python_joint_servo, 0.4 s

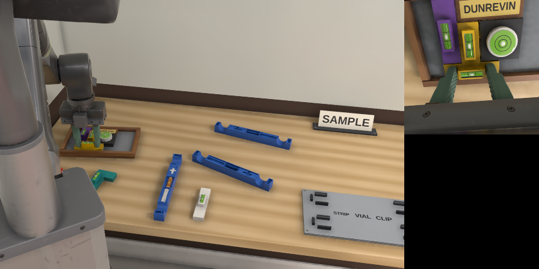R joints 17 38 94 0 48 12, 482 -200 35, 0 0 -100, -48 -87 0, 41. Torso joints 387. Camera -533 10 760, 71 -40 -57, -48 -88 2
arm.servo_j([0.303, 0.665, 1.635, 0.002, 0.840, 0.202])
arm.gripper.move(0.041)
torso.move(0.387)

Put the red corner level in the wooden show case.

arm.servo_j([0.305, 0.648, 1.630, 0.002, 0.862, 0.200])
